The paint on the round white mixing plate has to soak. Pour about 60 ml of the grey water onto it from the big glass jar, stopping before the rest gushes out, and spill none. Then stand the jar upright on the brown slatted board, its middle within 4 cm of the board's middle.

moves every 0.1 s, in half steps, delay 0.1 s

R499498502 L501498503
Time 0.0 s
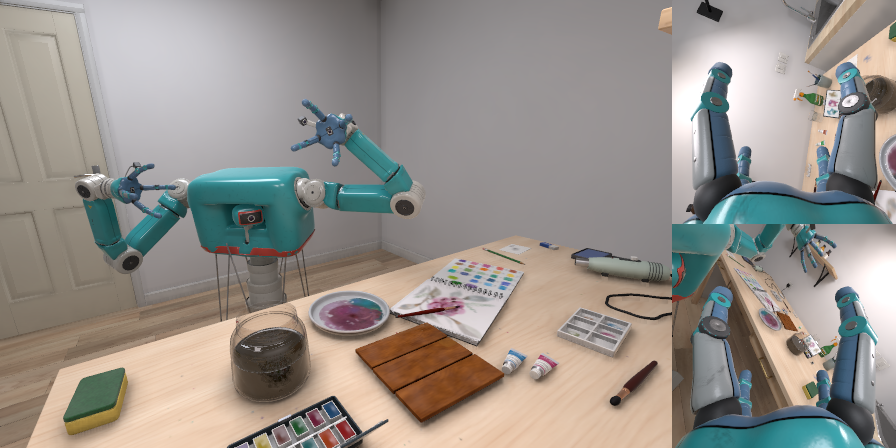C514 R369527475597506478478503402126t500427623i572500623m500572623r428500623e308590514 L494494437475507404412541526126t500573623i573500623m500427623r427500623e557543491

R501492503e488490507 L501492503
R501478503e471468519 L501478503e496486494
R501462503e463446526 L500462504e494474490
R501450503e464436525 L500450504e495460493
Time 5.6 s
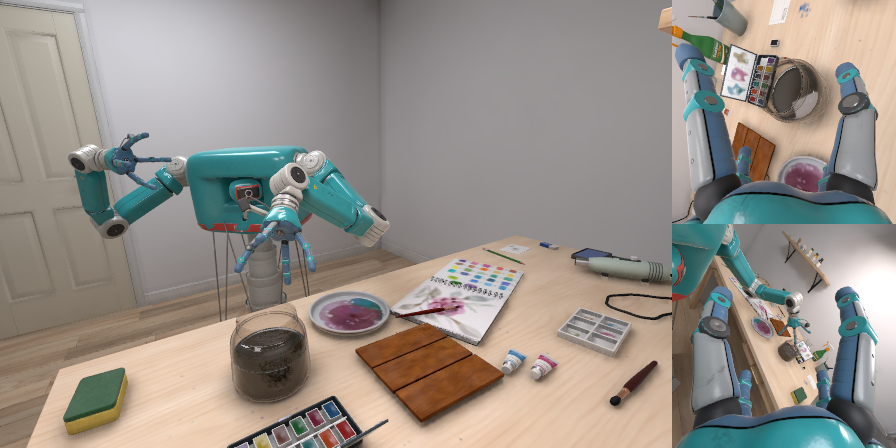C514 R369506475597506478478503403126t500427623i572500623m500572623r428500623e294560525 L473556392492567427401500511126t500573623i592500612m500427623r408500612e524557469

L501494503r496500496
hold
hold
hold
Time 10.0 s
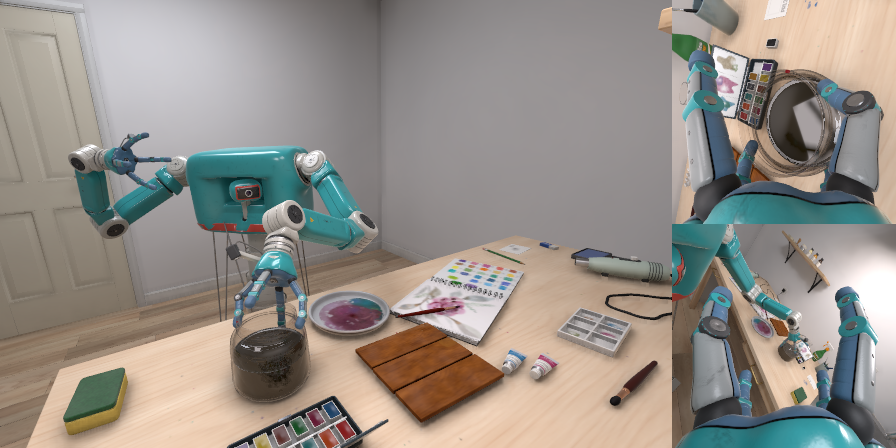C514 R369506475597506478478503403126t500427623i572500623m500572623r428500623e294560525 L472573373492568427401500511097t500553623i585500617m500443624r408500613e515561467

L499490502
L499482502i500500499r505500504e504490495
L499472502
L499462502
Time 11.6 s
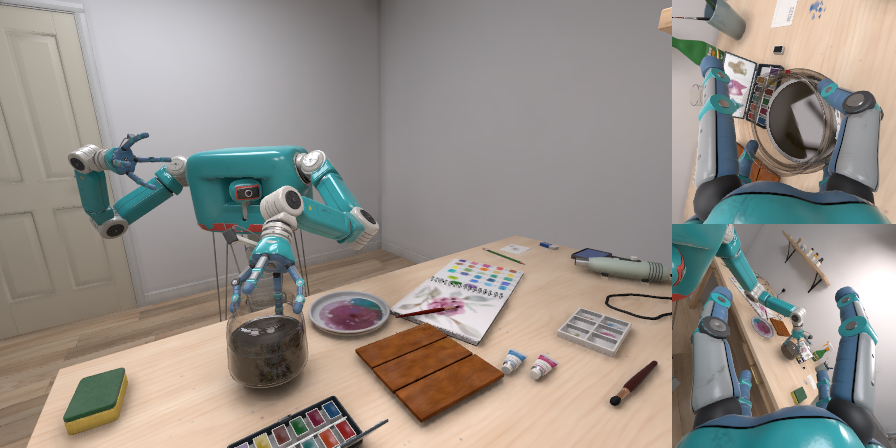C514 R369506475597506478478503403126t500427623i572500623m500572623r428500623e294560525 L471566373492568427401500510097t500553623i580500620m500443624r411500615e516557464

L503480508
L505470512497500501500
L520464527496500503500
L533464547496502505500
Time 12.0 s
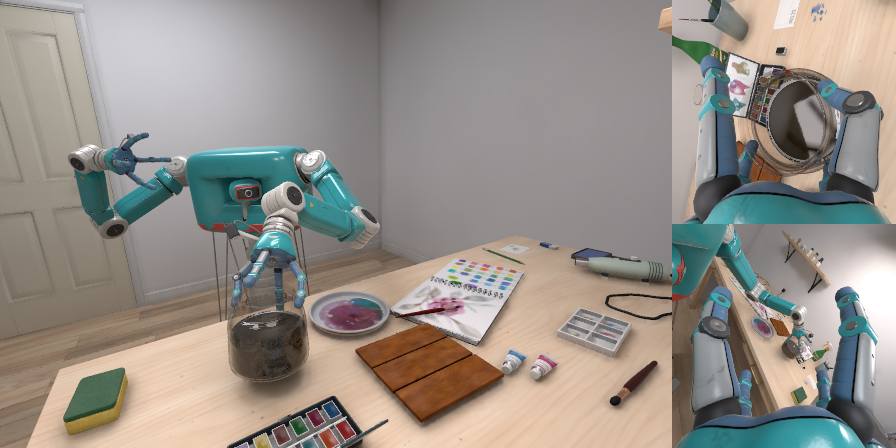C514 R369506475597506478478503403126t500427623i572500623m500572623r428500623e294560525 L473563376491567426401499511097t500553623i580500620m500443624r412500616e518557466

L549468564491504509500r506500504e567510550
L555474575489504513500e578518569
L559480580488504516500e576524581
L558484577484504519500r504500503e568528593
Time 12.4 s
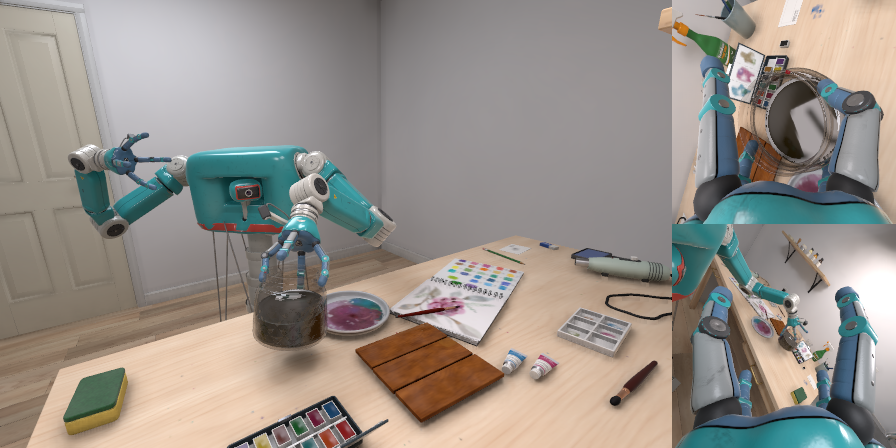C514 R370506475597506478478503403126t500427623i572500623m500572623r428500623e294560525 L484558391484560422401491514096t500553623i580500620m500443624r413500616e534561480

L558486577481504522500e561530608
L557486579481504524500e551532618
L555488575481504526500r503500502e537532620
L553490570478504527500e523532622
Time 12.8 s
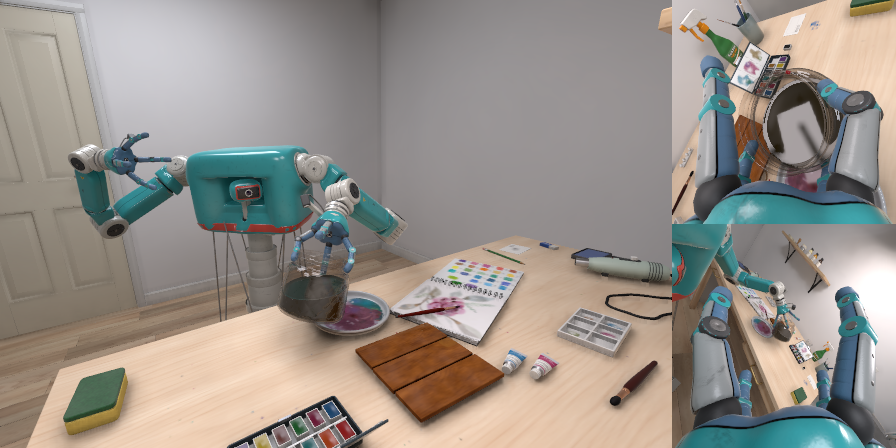C514 R370506475597506478478503403126t500427623i572500623m500572623r428500623e294560525 L496557407472546416405477519097t500553623i580500620m500443624r412500615e545567505

L549494564478502527500e510530621
L543498559478502527500
L533506547478502527500
L525516536480502528500
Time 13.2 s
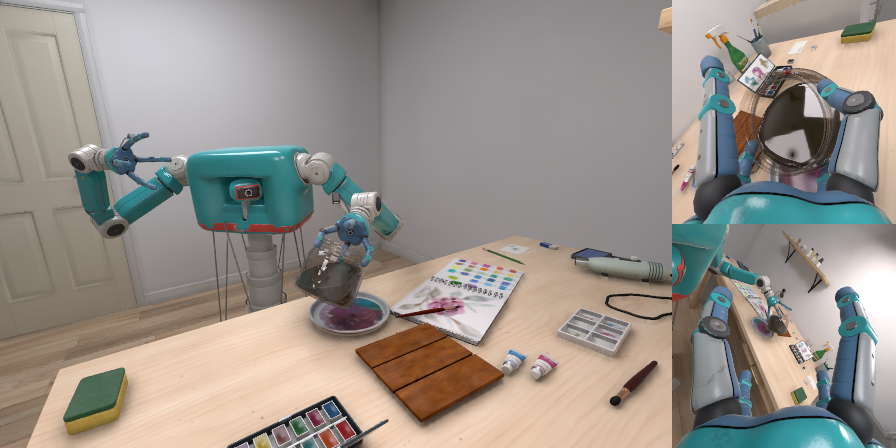C514 R370506475597506478478503403126t500427623i572500623m500572623r428500623e294560525 L505558419463527411411463526096t500553623i580500620m500443624r412500615e546573529

L517518524481502526500
L508516515481500522500
L501510507484500519500
L499506502488500516500
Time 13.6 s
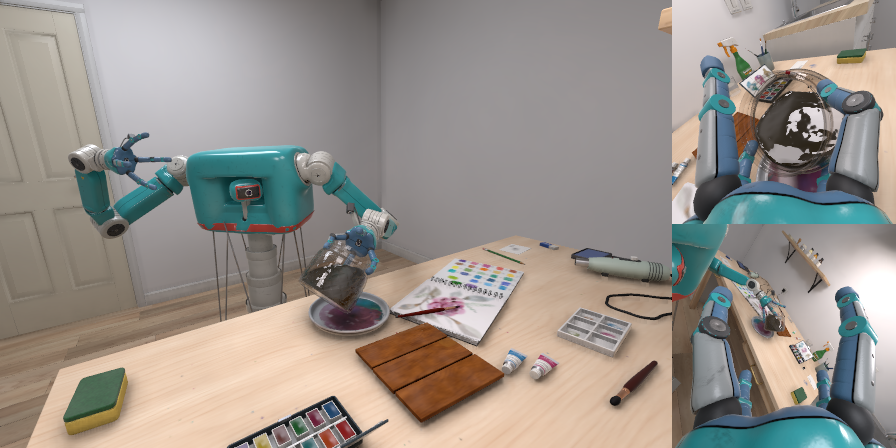C514 R370506475597506478478503403126t500427623i572500623m500572623r428500623e294560525 L508563423459511409418453531096t500553623i580500620m500443624r412500615e544574539

L499500502489500514500
L499496502490498511500
L499492502492498507500
L499490502493500505500
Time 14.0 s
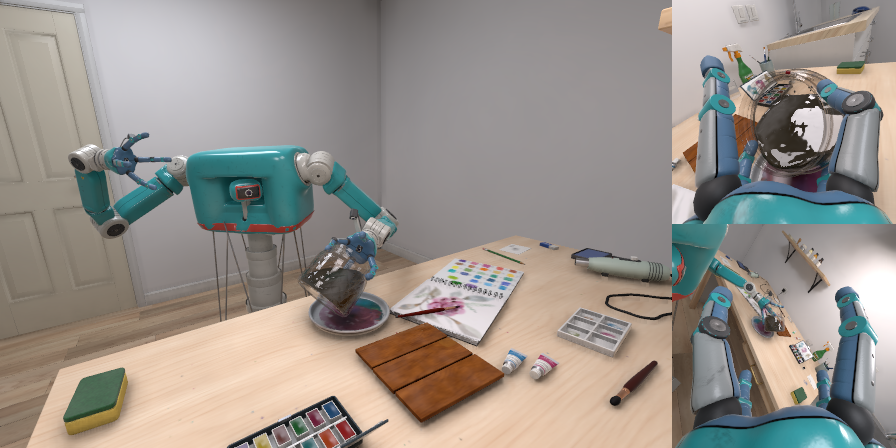C514 R370506475597506478478503403126t500427623i572500623m500572623r428500623e294560525 L508564422460504409421449533096t500553623i580500620m500443624r411500615e544573541

L498492504
hold
hold
hold
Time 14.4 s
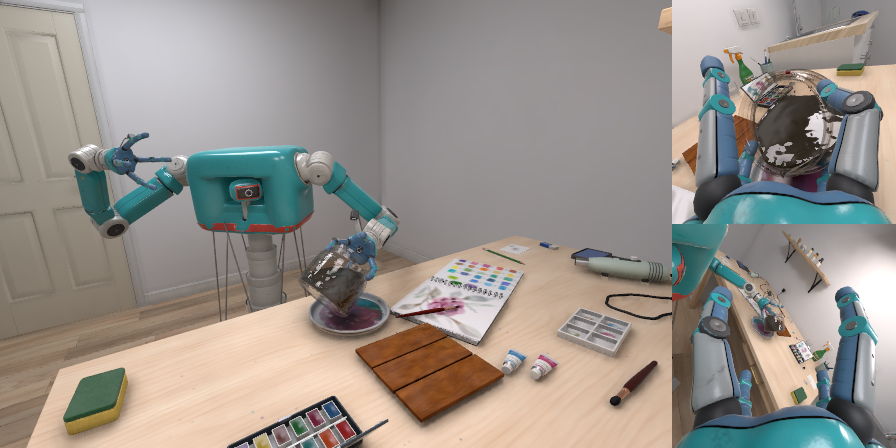C514 R370506475597506478478503403126t500427623i572500623m500572623r428500623e294560525 L508565423459503409421449534096t500552623i580500620m500443624r411500615e545572541

L497490501496500505500
hold
hold
hold
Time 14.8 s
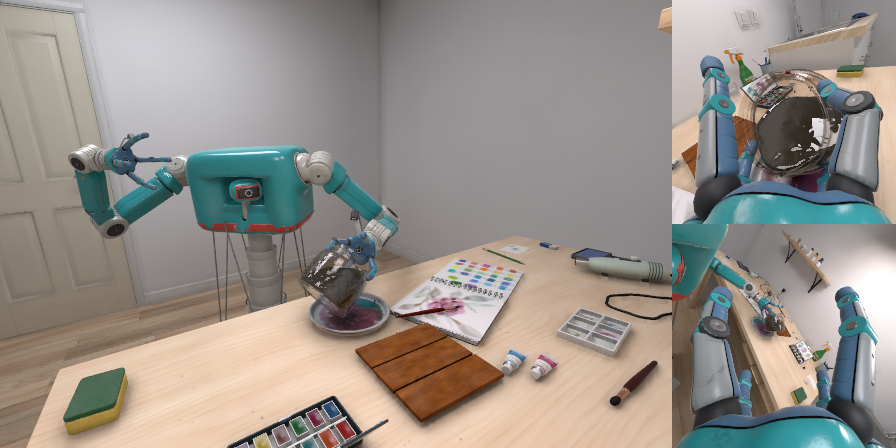C514 R370506475597506478478503403126t500427623i572500623m500572623r428500623e294560525 L508565422459502409422448534096t500552623i580500620m500442624r411500615e545572541

hold
hold
hold
L498490504497502505500e500500500
